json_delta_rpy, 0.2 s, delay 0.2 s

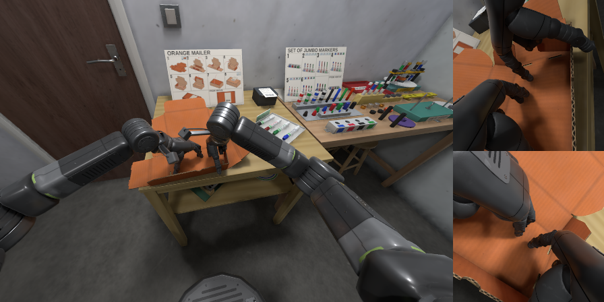R 522 -67 832, -25 -3 -97, 96 9 -26, 96, tips 15 -11 122, 24 106 124, 8 120 122, -10 40 66, -21 39 59. L 549 33 816, 2 -1 -100, -60 80 -2, 96, tips 15 12 123, 24 -106 124, 8 -103 126, -10 -40 67, -22 -39 60. Base. Head -12 36. Camera 155 -18 1267, 68 -17 -71, -21 -98 3

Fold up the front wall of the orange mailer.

{"right": {"position": {"x": 3.9, "y": 0.5, "z": -2.5}, "rotation": {"roll": -0.3, "pitch": 0.6, "yaw": 0.0}, "grip": 0.90, "thumb": {"thumb_x": 0.0, "thumb_y": -1.3, "thumb_z": 0.1}, "index": {"index_x": -0.1, "index_y": -0.2, "index_z": -0.3}, "middle": {"middle_x": 0.6, "middle_y": 3.5, "middle_z": 0.5}}, "left": {"position": {"x": 5.0, "y": 2.4, "z": 29.8}, "rotation": {"roll": -0.7, "pitch": -0.7, "yaw": 0.5}, "middle": {"middle_x": -0.9, "middle_y": -1.3, "middle_z": 0.5}}, "base": {"forward": 0.4, "left": 0.1, "turn_left": 0.0}}
